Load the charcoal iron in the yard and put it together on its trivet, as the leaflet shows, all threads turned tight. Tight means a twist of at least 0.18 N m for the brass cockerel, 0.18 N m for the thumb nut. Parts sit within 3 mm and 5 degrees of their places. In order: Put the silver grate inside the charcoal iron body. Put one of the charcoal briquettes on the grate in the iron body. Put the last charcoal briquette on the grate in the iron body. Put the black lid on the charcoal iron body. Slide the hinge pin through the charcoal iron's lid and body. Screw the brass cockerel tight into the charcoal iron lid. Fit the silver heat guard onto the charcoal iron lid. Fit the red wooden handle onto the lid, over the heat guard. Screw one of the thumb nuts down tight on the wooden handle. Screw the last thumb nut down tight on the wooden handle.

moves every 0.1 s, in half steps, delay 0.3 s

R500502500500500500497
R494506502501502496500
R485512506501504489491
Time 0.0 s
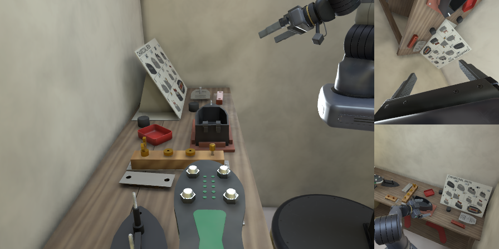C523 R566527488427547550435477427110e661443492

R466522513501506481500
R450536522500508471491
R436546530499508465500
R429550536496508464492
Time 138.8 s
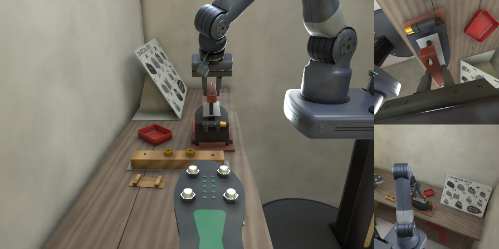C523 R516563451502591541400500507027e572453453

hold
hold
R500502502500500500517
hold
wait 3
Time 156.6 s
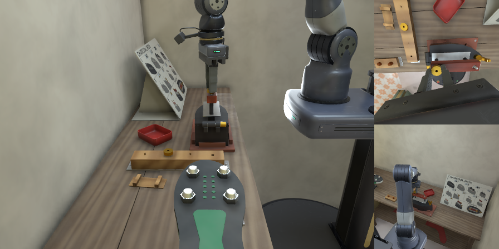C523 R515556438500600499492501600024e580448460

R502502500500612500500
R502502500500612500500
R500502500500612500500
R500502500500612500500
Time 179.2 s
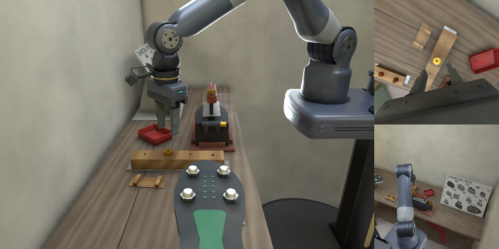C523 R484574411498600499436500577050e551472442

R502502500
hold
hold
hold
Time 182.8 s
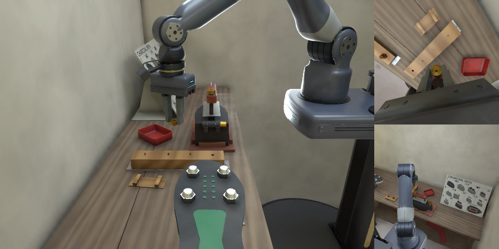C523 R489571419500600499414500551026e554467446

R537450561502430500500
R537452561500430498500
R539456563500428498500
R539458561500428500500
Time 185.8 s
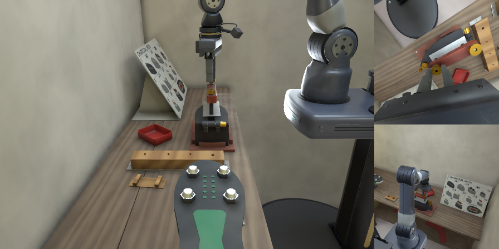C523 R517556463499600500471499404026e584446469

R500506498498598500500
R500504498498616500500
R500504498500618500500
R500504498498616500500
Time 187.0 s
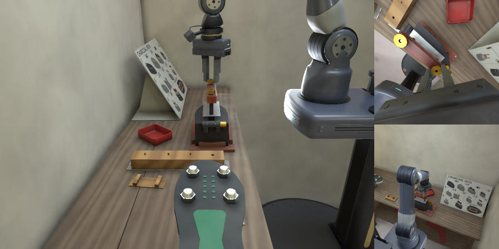C523 R517556464500600500424500566026e583446469

R496502498498618500500
R496502498498618502500
R496502500498616502500
R496502500498616502500
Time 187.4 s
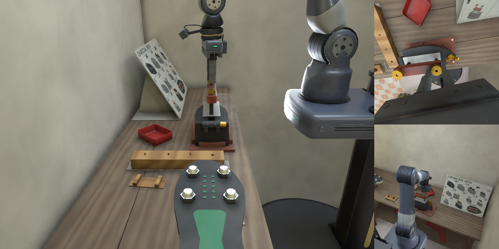C523 R517556463500600500503500600026e583446469

R496502500498618502500
R498502500500620502500
R498502500500618502500
R498502500498618502500
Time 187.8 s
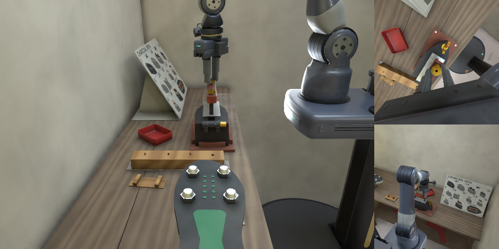C523 R517556463500600500578500562026e583446469

R498502500498616502500
R498502500500616502500
R498502500500616502500
R498500500500616502500
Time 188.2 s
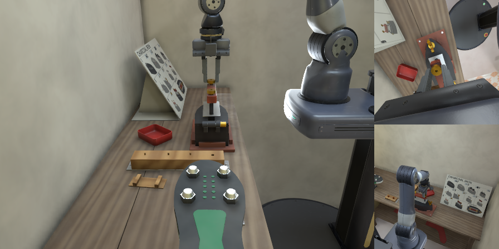C523 R517556463500600499598500478026e583446469

R500500500500606502500
R500500500500568502500
R500500500500524500500
R500500500500504500500
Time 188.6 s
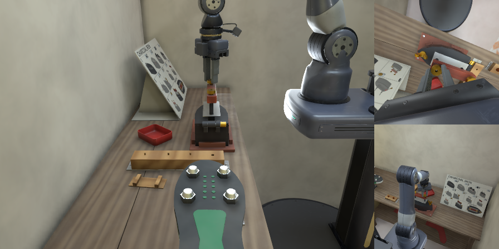C523 R517556463499600500547500412026e583446469

hold
R500500500500492500510
R500500500500454500509
R500502500500412500500
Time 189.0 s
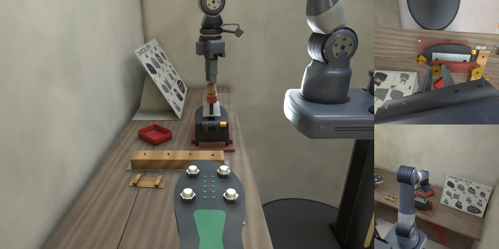C523 R517556463499600500528500404026e583446469

R500502500500392500500
R502502500500388500500
R502502502500388500500
R500502502500388500500
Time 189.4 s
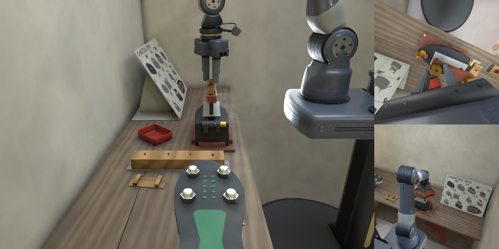C523 R516556463499600500559500419035e583446469

R500502500500388500500
R502502500500390502500
R502502500500390502500
R500502500502388500500
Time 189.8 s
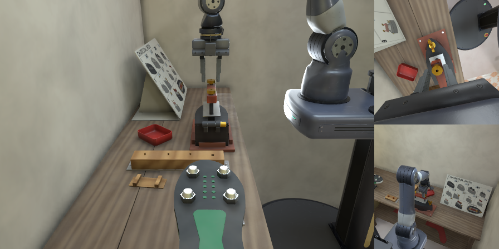C523 R516556463499600499600501500035e583446469

R500502500502388500500
R500502502500390500500
R500502502500388500500
R500502500502388500500
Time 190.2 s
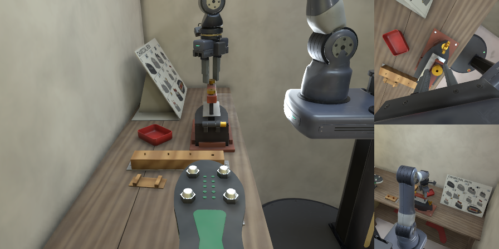C523 R516556463499600500567501574035e583446469

R502502500502390500500
R502502500500390500500
R500502500500390500500
R500502500500388500500
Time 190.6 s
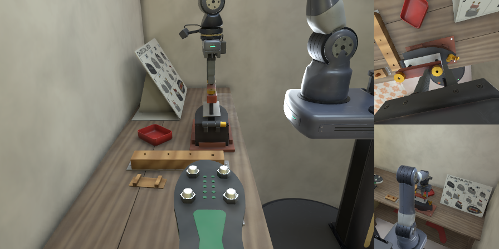C523 R516556463499600500489500599035e583446469

R500502500500390500500
R500502502500388500500
R500502502502390502500
R502502500502390502500
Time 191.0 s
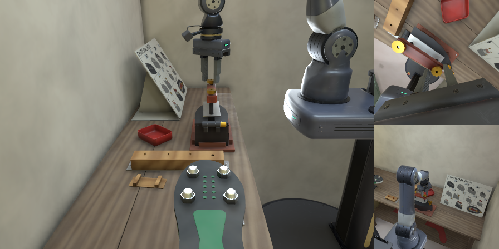C523 R517556463499600499419500558035e583446469

R502502500500388500500
R500502500500388500500
R500502500500388500500
R500500500502390500500
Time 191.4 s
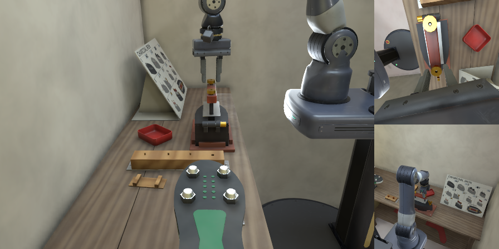C523 R517556463499600500402499479035e584446469

R500502502502390502500
R502502500500396500500
R502502500500438500500
R500502500500476500500
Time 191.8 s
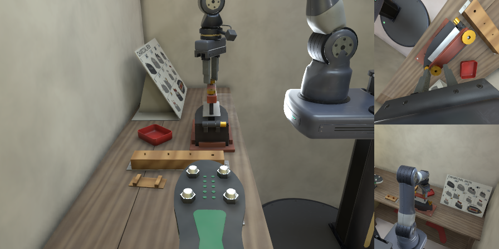C523 R516556463499600500451499413035e583446469

hold
hold
R500502502500548500465
R500502502500594500500
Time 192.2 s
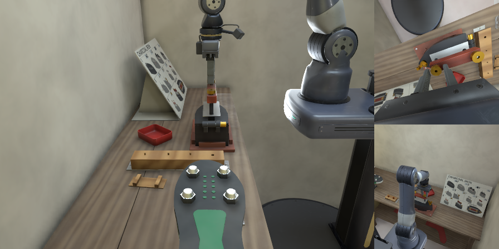C523 R517556463499600500488500401035e583446469

R500502500498610500500
R500502498498610500500
R500502498498612500500
R500502498500610500500
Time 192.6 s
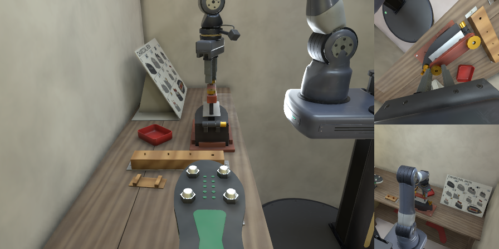C523 R517556464499600500446499416026e583446469

R500502498500610500500
R498502498498610502500
R498502498498612502500
R498502498498612502500
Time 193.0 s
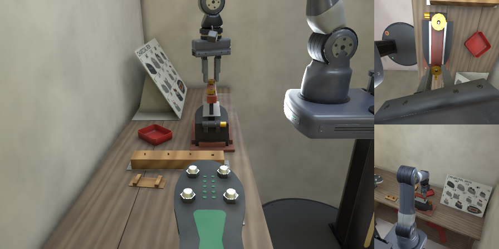C523 R517556464500600500401500484026e583446469

R498502498498610502500
R498502498498612502500
R496502498500612500500
R496502498500612500500
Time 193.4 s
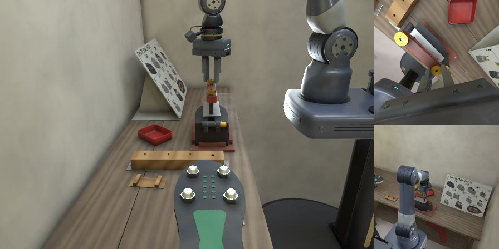C523 R517556464500600500416500554026e583446469

R496502498498610502500
R496502498498612502500
R496502500500614502500
R496502500500612502500
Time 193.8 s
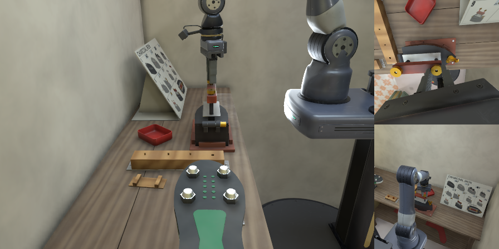C523 R517556463500600500494500600026e583446469

R496502500498610502500
R496502500498612502500
R496502500500610502500
R498502502500610502500
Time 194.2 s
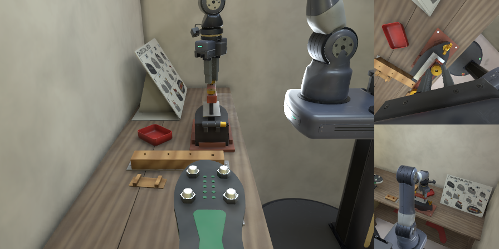C523 R517556463500600500571500571026e583446469

R498502502500612502500
R498502502500610502500
R498502502500612502500
R498502502500610502500
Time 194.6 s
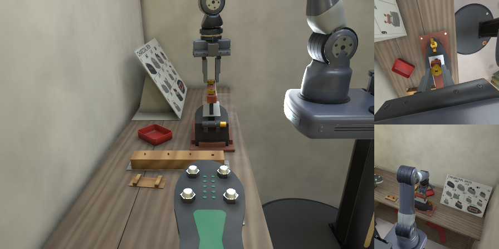C523 R517556463500600499600500505026e583446469

R500502500500610500500
R500502500500602500500
R500502500500564500500
R500502500500526500500
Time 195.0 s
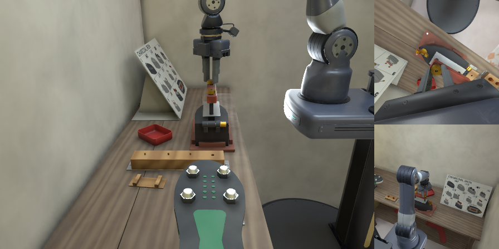C523 R517556463499600499570500429026e583446469

hold
hold
R500502500500452500510
R500502500500406500500
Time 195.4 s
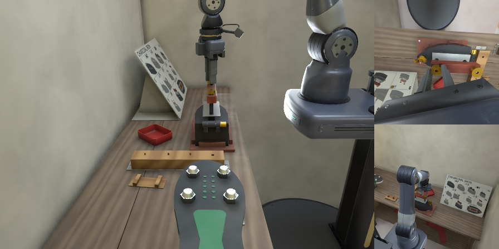C523 R517556463499600499528500404026e583446469

R500502500500390502500
R502502500500390502500
R502500502502388500500
R500500502502388500500
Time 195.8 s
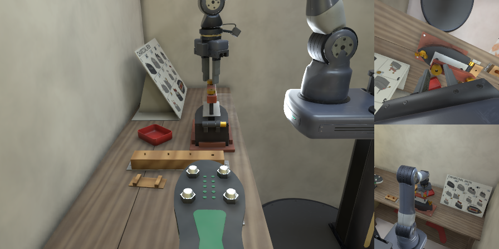C523 R516556463499600499567500426036e583446469

R500502500500388500500
R500502500500388500500
R500502500500388500500
R500502500500390500500
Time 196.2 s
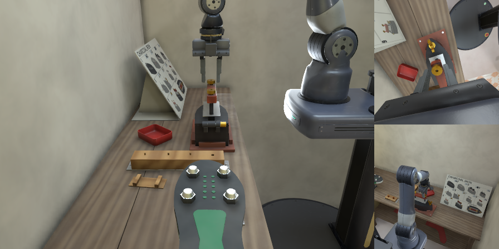C523 R517556463499600500600501499036e583446469

R502502500502388500500
R502502502502388500500
R500502500500388500500
R500502500500388500500
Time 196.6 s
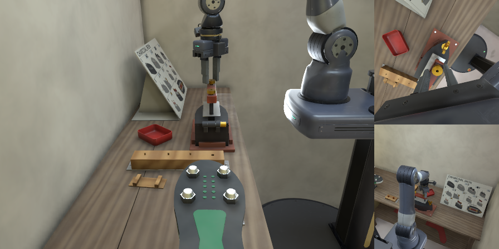C523 R516556463499600499575501567036e583446469

R500502500500388500500
R500502502500390500500
R500502502500390500500
R502502500502390502500
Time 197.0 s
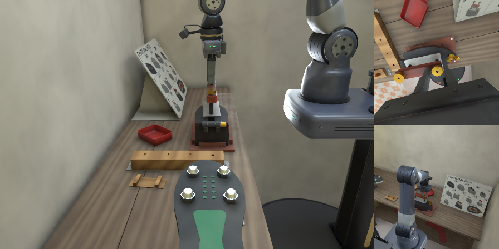C523 R517556463499600499489500599036e583446469

R502502500502390502500
R500502500500388500500
R500502500500388500500
R500502500502388500500
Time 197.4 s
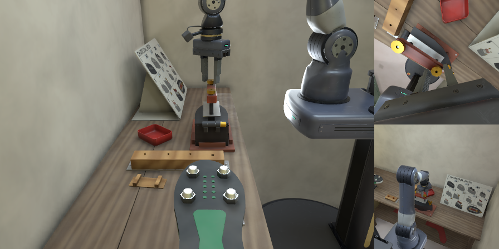C523 R517556463499600500419499559036e583446469

R500500500502388500500
R500502500500390500500
R502502502500390500500
R502502502500388500500
